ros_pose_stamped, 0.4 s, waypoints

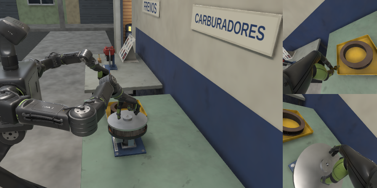R 531 -44 179, 2 -1 -100, 94 35 1, 80, tips 15 -2 124, 24 95 125, 6 91 125, -10 41 60, -22 40 54. L 441 372 199, -1 0 -100, -90 -45 0, 0, tips 15 -40 124, 16 -54 125, 7 -45 63, -10 -43 56, -22 -42 51. Base. Camera 357 -1095 747, 21 90 -39, 98 -22 1
right_pose: {position: {x: 0.5306, y: -0.0442, z: 0.1788}, orientation: {x: 0.569, y: 0.822, z: -0.001, w: 0.011}}
right_gripper: {position: 0.0803}
right_thumb: {thumb_x: 0.0153, thumb_y: -0.0021, thumb_z: 0.1237}
right_index: {index_x: 0.0238, index_y: 0.0954, index_z: 0.1246}
right_middle: {middle_x: 0.0058, middle_y: 0.0911, middle_z: 0.1247}
right_ring: {ring_x: -0.0103, ring_y: 0.0410, ring_z: 0.0597}
right_little: {little_x: -0.0222, little_y: 0.0405, little_z: 0.0541}
left_pose: {position: {x: 0.4406, y: 0.3724, z: 0.1992}, orientation: {x: 0.850, y: -0.526, z: -0.002, w: 0.001}}
left_gripper: {position: 0.0000}
left_thumb: {thumb_x: 0.0153, thumb_y: -0.0395, thumb_z: 0.1239}
left_index: {index_x: 0.0164, index_y: -0.0536, index_z: 0.1250}
left_middle: {middle_x: 0.0067, middle_y: -0.0452, middle_z: 0.0627}
left_ring: {ring_x: -0.0103, ring_y: -0.0429, ring_z: 0.0558}
left_little: {little_x: -0.0221, little_y: -0.0421, little_z: 0.0507}
base: {forward: 0.0000, left: 0.0000, turn_left: 0.000}

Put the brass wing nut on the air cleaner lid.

right_pose: {position: {x: 0.5123, y: -0.0971, z: 0.2267}, orientation: {x: 0.612, y: 0.791, z: -0.001, w: 0.011}}
right_gripper: {position: 0.0756}
right_thumb: {thumb_x: 0.0153, thumb_y: 0.0003, thumb_z: 0.1242}
right_index: {index_x: 0.0235, index_y: 0.0921, index_z: 0.1251}
right_middle: {middle_x: 0.0064, middle_y: 0.0917, middle_z: 0.1250}
right_ring: {ring_x: -0.0103, ring_y: 0.0399, ring_z: 0.0650}
right_little: {little_x: -0.0217, little_y: 0.0397, little_z: 0.0584}
left_pose: {position: {x: 0.4617, y: 0.2784, z: 0.2072}, orientation: {x: 0.807, y: -0.591, z: -0.003, w: 0.002}}
left_gripper: {position: 0.0002}
left_thumb: {thumb_x: 0.0162, thumb_y: -0.0488, thumb_z: 0.1206}
left_index: {index_x: 0.0181, index_y: -0.0434, index_z: 0.1215}
left_middle: {middle_x: 0.0066, middle_y: -0.0446, middle_z: 0.0628}
left_ring: {ring_x: -0.0106, ring_y: -0.0424, ring_z: 0.0556}
left_little: {little_x: -0.0215, little_y: -0.0417, little_z: 0.0510}
base: {forward: -0.0001, left: 0.0000, turn_left: 0.000}
